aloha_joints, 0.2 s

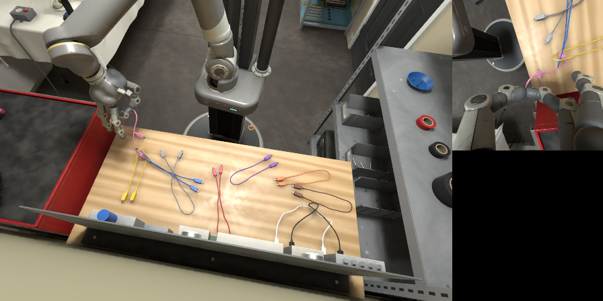R joints 79 8 46 108 -31 93 -46, 384 -231 1016, -14 15 -98, 96 -22 -17, 0, tips 0 -13 159, 30 94 177, 0 5 161, -30 95 176. Torso joints 645. Base. Camera 760 216 1666, -45 -11 -89, -30 95 3
[1.374, 0.144, 0.796, 1.886, -0.542, 1.623, -0.810, 0.00, 0.000, -0.013, 0.159, 0.030, 0.094, 0.177, 0.000, 0.005, 0.161, -0.030, 0.095, 0.176, 0.645, 0.000, 0.000, 0.000]

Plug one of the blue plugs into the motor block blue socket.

[1.392, 0.176, 0.785, 1.928, -0.567, 1.578, -0.950, 0.00, 0.000, 0.010, 0.142, 0.030, 0.094, 0.176, 0.000, -0.030, 0.130, -0.030, 0.094, 0.176, 0.645, 0.000, 0.000, 0.000]
